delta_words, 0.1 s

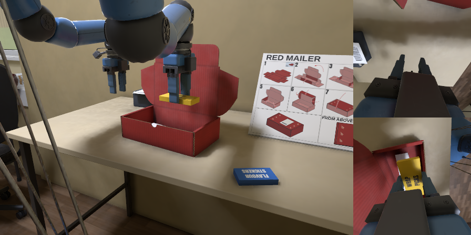R 9 169 733, 1 100 0, -56 1 -83, 49. L -233 200 1001, 0 100 0, -56 0 -83, 40. Base. Camera 325, 0 30 95, 100 0 0

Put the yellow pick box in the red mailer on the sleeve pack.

R right 12 down 28 away 18 close 2 L right 0 B500500500
